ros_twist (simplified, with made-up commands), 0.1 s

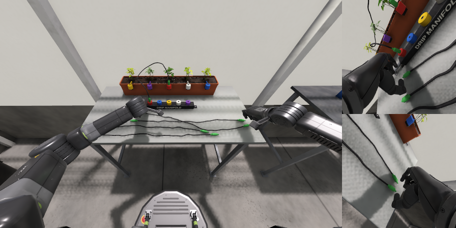R 477 -426 38, 7 -27 -96, 97 24 0, 25, tips 16 19 107, 16 75 108, 6 44 74, -10 40 66, -21 39 59. L 570 175 38, 20 34 -92, -98 10 -17, 25, tips 16 -19 107, 16 -74 107, 6 -44 75, -10 -40 66, -21 -39 60. Base. Head 0 45. Camera 104 -2 532, 66 0 -75, 0 -100 0

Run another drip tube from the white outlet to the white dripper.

right_twist: {linear: {x: 0.000, y: 0.000, z: 0.000}, angular: {x: 0.00, y: 0.00, z: 0.00}}
right_gripper: {position: 0.026}
right_thumb: {thumb_x: 0.000, thumb_y: 0.000, thumb_z: 0.000}
right_index: {index_x: 0.000, index_y: 0.000, index_z: 0.000}
right_middle: {middle_x: 0.000, middle_y: 0.000, middle_z: 0.000}
right_ring: {ring_x: 0.000, ring_y: 0.000, ring_z: 0.000}
right_little: {little_x: 0.000, little_y: 0.000, little_z: 0.000}
left_twist: {linear: {x: 0.000, y: 0.000, z: 0.000}, angular: {x: 0.00, y: 0.00, z: 0.00}}
left_gripper: {position: 0.025}
left_thumb: {thumb_x: 0.000, thumb_y: 0.000, thumb_z: 0.000}
left_index: {index_x: 0.000, index_y: 0.000, index_z: 0.000}
left_middle: {middle_x: 0.000, middle_y: 0.000, middle_z: 0.000}
left_ring: {ring_x: 0.000, ring_y: 0.000, ring_z: 0.000}
left_little: {little_x: 0.000, little_y: 0.000, little_z: 0.000}
cmd_vel: {linear: {x: 0.000, y: 0.000}, angular: {z: 0.00}}
head: {pan: 0.00, tilt: 0.00}
